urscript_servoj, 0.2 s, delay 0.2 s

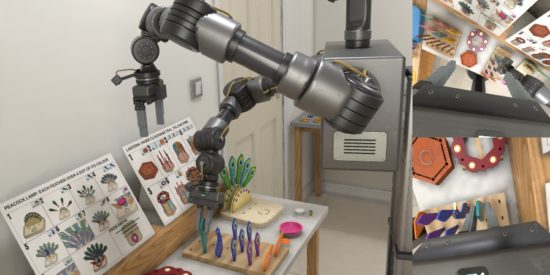R joints 75 15 -112 88 -43 -12 83, 507 -33 861, 9 33 -94, 97 -25 0, 20. L joints 120 7 -111 73 -83 33 152, 584 113 1245, 0 0 -100, 0 -100 0, 110. Torso joints 856. Base. Camera 100 1225 1571, 27 -92 -29, -96 -27 -6
servoj([1.3080, 0.2601, -1.9489, 1.5301, -0.7556, -0.2071, 1.4417]) # right
rq_move(209) # right
servoj([2.0984, 0.1245, -1.9374, 1.2755, -1.4571, 0.5838, 2.6572]) # left
rq_move(0) # left
set_torso([0.856])
set_base([0.000, 0.000, 0.0000])

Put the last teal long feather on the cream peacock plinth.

servoj([1.3081, 0.2608, -1.9491, 1.5276, -0.7550, -0.2054, 1.4393]) # right
rq_move(255) # right
set_base([0.000, 0.000, -0.0005])
